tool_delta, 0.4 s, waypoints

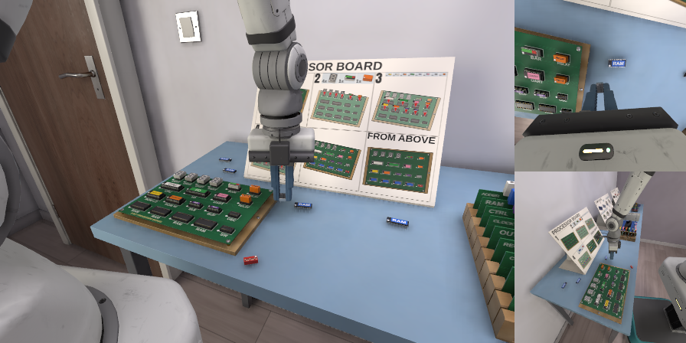R 33 269 452, 0 100 -1, 99 0 -16, 11. Base. Camera 324, -3 44 90, 100 6 0

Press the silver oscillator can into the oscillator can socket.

R484453500500500421489
